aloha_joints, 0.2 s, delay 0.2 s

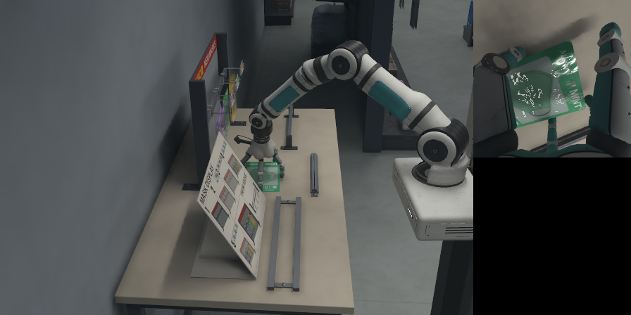R joints 34 51 83 -16 40 144, 572 -401 22, 0 -21 -98, -97 -23 5, 134, tips 0 -76 147, 102 -33 138, 43 60 147, -44 61 147, -112 -36 129. Torso joints 715. Base. Camera 556 1381 1057, 5 -88 -48, -100 -4 -5
[0.599, 0.895, 1.448, -0.274, 0.691, 2.506, 0.85, 0.000, -0.076, 0.147, 0.102, -0.033, 0.138, 0.043, 0.060, 0.147, -0.044, 0.061, 0.147, -0.112, -0.036, 0.129, 0.715, 0.000, 0.000, 0.000]

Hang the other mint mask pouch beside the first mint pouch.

[0.595, 0.872, 1.458, -0.289, 0.702, 2.527, 0.82, 0.000, -0.074, 0.147, 0.102, -0.033, 0.138, 0.043, 0.058, 0.147, -0.043, 0.059, 0.147, -0.108, -0.035, 0.132, 0.715, 0.000, 0.000, 0.000]
